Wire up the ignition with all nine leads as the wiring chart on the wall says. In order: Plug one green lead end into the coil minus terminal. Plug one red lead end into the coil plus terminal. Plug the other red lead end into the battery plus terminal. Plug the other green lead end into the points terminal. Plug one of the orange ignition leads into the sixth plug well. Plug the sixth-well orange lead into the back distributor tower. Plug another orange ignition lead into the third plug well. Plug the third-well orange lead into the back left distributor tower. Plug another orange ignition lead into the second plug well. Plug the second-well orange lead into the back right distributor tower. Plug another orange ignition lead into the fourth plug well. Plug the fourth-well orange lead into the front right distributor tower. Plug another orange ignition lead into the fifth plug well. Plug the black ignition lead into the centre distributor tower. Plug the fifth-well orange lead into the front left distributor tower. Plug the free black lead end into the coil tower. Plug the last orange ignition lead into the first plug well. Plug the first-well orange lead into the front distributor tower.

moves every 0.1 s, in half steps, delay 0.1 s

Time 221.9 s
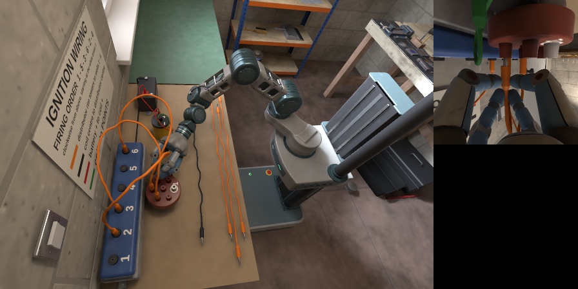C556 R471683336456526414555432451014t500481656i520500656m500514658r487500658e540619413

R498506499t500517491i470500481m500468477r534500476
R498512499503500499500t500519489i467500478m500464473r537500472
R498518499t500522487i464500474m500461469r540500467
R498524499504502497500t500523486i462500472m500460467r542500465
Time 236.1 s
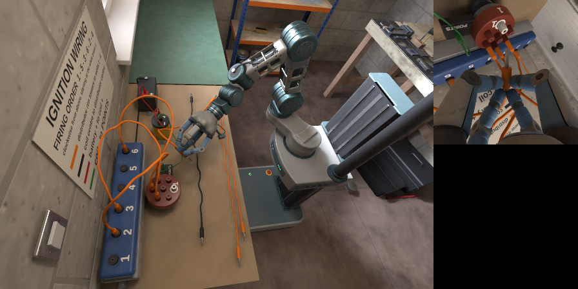C556 R488665355437535431497410457014t500481657i521500657m500514659r487500659e573595420

R431494533507488559500
R429496528506490561500
R424500519506492556500
R416502508506496547500
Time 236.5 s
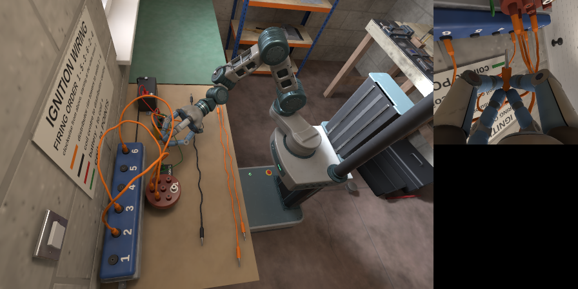C556 R473663361433511427537419454014t500481657i521500657m500514659r487500659e556609426

R408506489504498533500
R403514458503500517500
R409520425
R427526398
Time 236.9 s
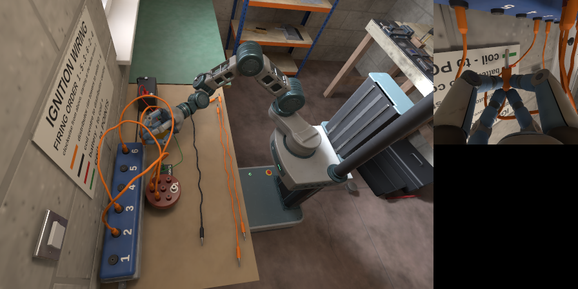C556 R454665357433500426553429453014t500481657i521500657m500514659r487500660e541622420

R447530388
R464534385e465530416
R476534393e477526423
R486536413
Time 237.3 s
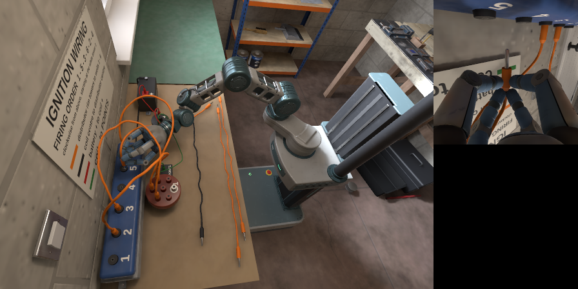C556 R443671336433500426553429453014t500481657i521500657m500514659r487500660e533629405

R492530443
R496518471
hold
hold
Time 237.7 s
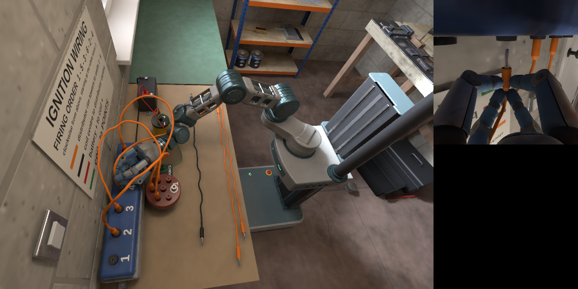C556 R441676326432500426552429452014t500481657i521500656m500514659r487500660e530632399

hold
hold
R502502501504500500500
R504506502509500500500
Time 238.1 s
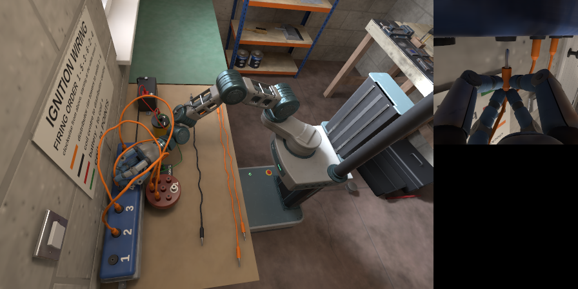C556 R441676326432501426552430451014t500481657i521500656m500514659r487500660e531631399

R504508502
R502510501
R500512500t500502499r514500493
R500512500m500487494
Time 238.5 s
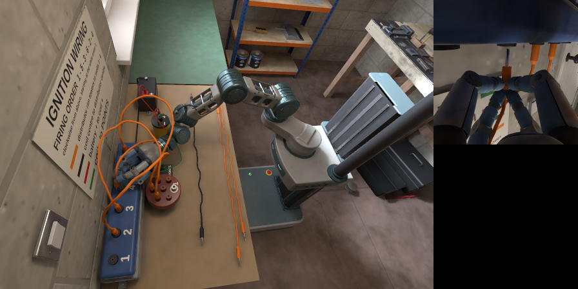C556 R442678326432503426552431449011t500484656i517500655m500514659r487500660e531631399

R501516498501500498500
R499520497503500499500
R498522499504500497500i498500499
R497518501
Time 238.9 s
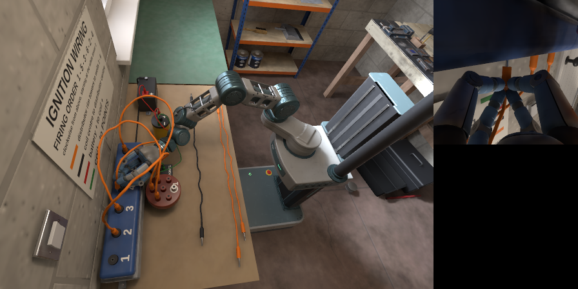C556 R442681326432504426552431449010t500485655i516500655m500514659r487500660e530633399

R498518499
Rm500487494
R499516497
hold
